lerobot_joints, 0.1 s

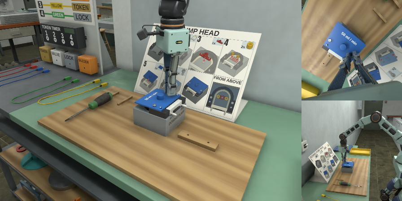R joints 8 45 1 82 -1 52 30, 606 -68 917, 1 0 -100, 58 81 0, 9. Torso joints 377. Base. Camera 65 -375 1191, 73 51 -45, 57 -82 0
{"j1.pos": 7.5, "j2.pos": 45.0, "j3.pos": 1.3, "j4.pos": 82.4, "j5.pos": -1.5, "j6.pos": 52.1, "j7.pos": 30.0, "grip.pos": 7, "t1.pos": 377.2, "forward.pos": 0.0, "left.pos": 0.0, "turn_left.pos": 0.0}

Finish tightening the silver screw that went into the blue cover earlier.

{"j1.pos": 6.9, "j2.pos": 45.2, "j3.pos": 0.6, "j4.pos": 82.2, "j5.pos": -0.8, "j6.pos": 52.1, "j7.pos": 32.6, "grip.pos": 0, "t1.pos": 377.0, "forward.pos": -0.1, "left.pos": 0.2, "turn_left.pos": 0.0}
